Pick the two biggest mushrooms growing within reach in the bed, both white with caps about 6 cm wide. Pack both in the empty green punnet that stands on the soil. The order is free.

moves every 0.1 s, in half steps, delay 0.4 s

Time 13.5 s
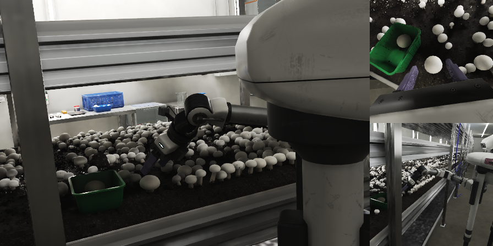C509 R473574513442572539556500583071e595551497

R483546510496500495500
R486538508
R490528507
R492522506
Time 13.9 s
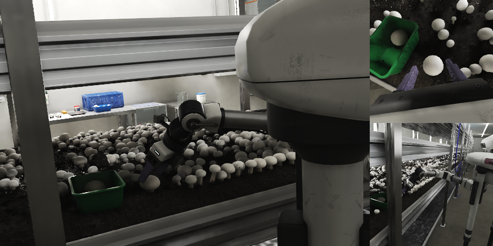C509 R470582515446576537556500583071e590554497

R495512504
hold
hold
R500500500500500500496
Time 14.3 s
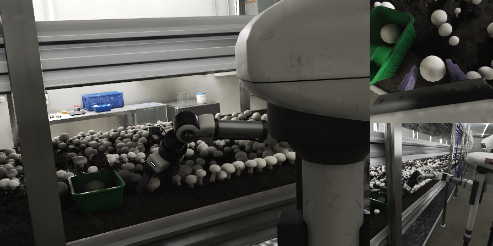C509 R467588516447577536556500583071e588556497

hold
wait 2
R500500500500500500496
hold
R500500500500500500496
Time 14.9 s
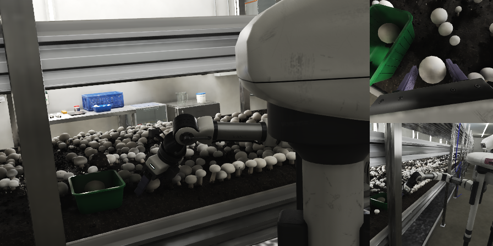C509 R467589516447577536556500583070e587557497

hold
R500498500500500500496
hold
R498500497500500500496
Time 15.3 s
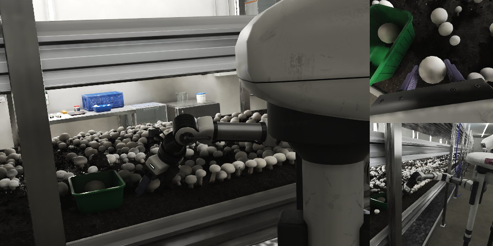C509 R467589517447577536556500583059e587557497

hold
hold
R500500500500500500496
hold
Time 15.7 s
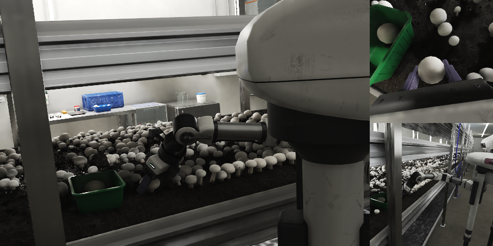C509 R467589517447577536556500583054e587557497

hold
R501500502500500500496
hold
hold
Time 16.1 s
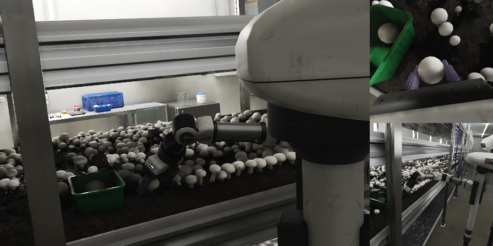C509 R467589516447577536556499583052e587557497

hold
R500498500498504501496
R502496499498510501500
R502494499500514500500
R501488502501516502500
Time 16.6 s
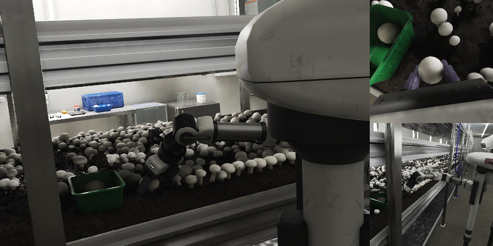C509 R467589517447577536556500583051e587557497

R501462502502520503500
R500434500505522506500
R489418496509526508500
R478424487512528509500
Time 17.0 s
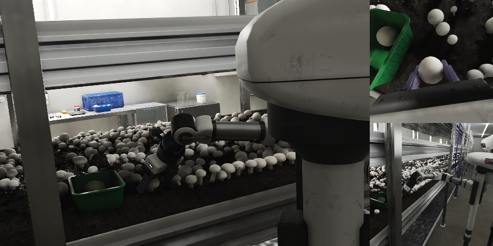C509 R467588517450577540563500578050e587556497

R453452468509528506500
R433482451504528502500
R422498444500526500500
R422500444500526500500
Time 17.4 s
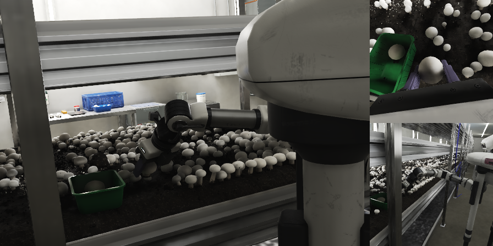C509 R465573516455571554577501564050e580546495

R427500447500524500500
R434500449500522500500
R448502461500516500500
R465500474501510502500
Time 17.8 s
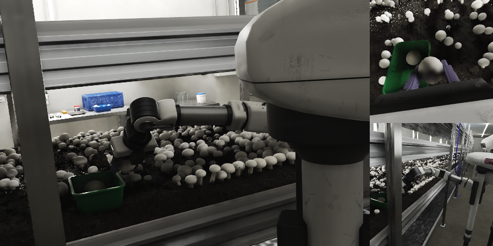C509 R452570506464570562587500549050e563543489

R483500488501506502500
hold
hold
R500500500
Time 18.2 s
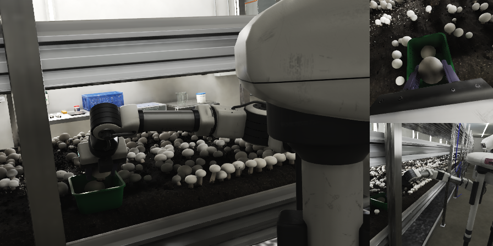C509 R438570496474570567594501535050e541542476

R498502501499500498500
R494516509495500496500
R493532518492500496500
R493548520491500494500
R492556516491502494500
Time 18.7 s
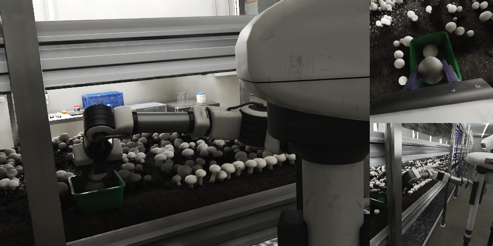C509 R438570495475569567594501534050e540542475

R495554506493502498500
R498548501494500499500
R501534502
R501524502
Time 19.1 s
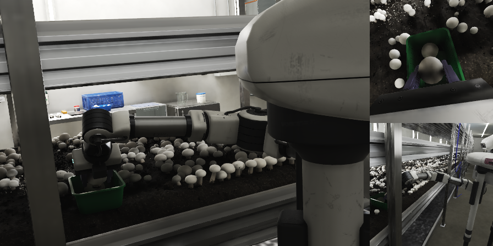C509 R436577498477574564594500534050e538545474

hold
R500502497
hold
R500500500
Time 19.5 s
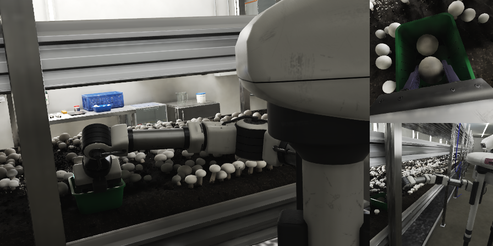C509 R436587499479577561594500534050e537551475

R500500500500500500513
hold
hold
hold
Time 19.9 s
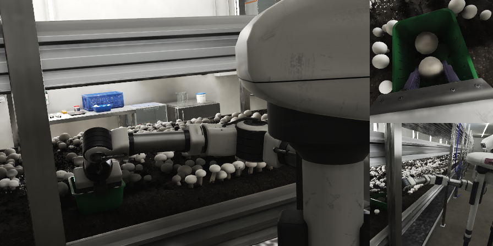C509 R436588499479577561594500534050e538551475

hold
hold
R500496500
R500478497
R502456493503500500500
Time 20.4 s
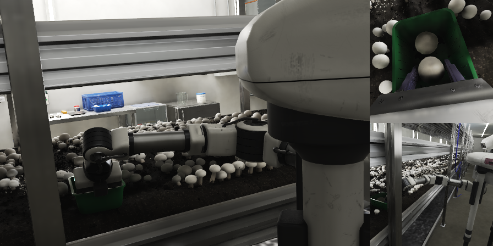C509 R436588499479576561594500534063e538551475

R508432487508500504500
R518420481514500505510
R547432469514500505500
R573456457511500504518
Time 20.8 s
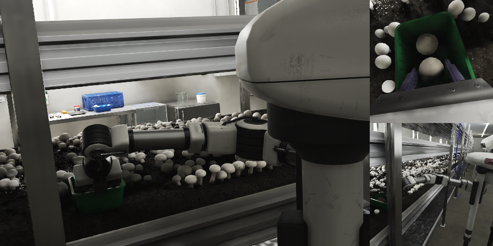C509 R436583499478576561594500534063e538548475

R585474453508502504500
R582482456506502501522
R565486466504500499500
R548492477503500500500
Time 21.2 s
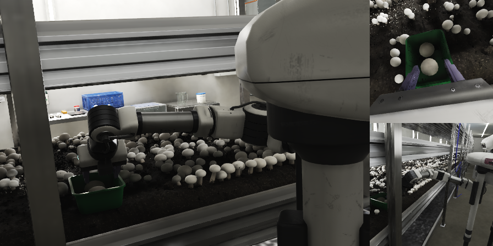C509 R445570492475569568594500534063e545540478

R526498488
hold
hold
hold
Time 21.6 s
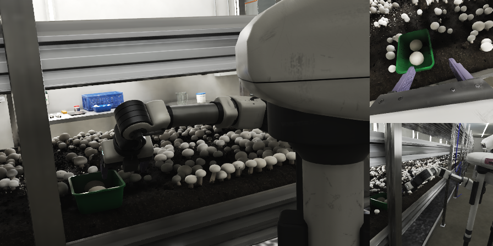C509 R460566484475566571594500534085e555537483

hold
hold
hold
hold
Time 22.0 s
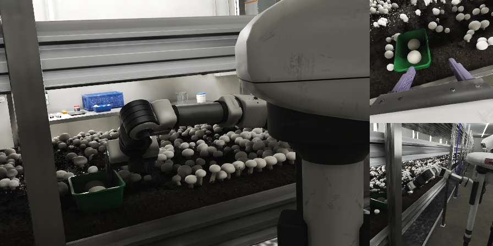C509 R461566484475566571594500534085e556536484

hold
hold
hold
hold
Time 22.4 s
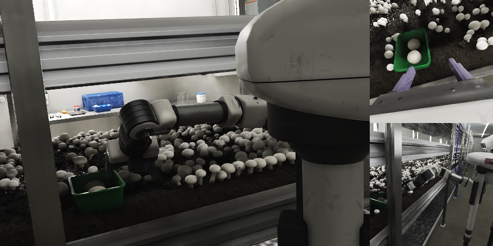C509 R461566484475566571594500533085e555537483

hold
hold
hold
hold
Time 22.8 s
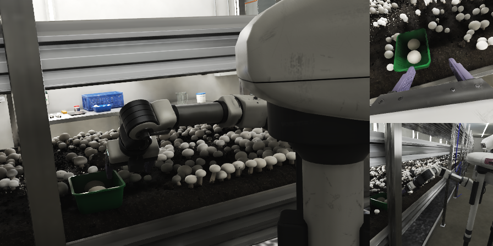C509 R461566484475566571594500533085e555537483

done
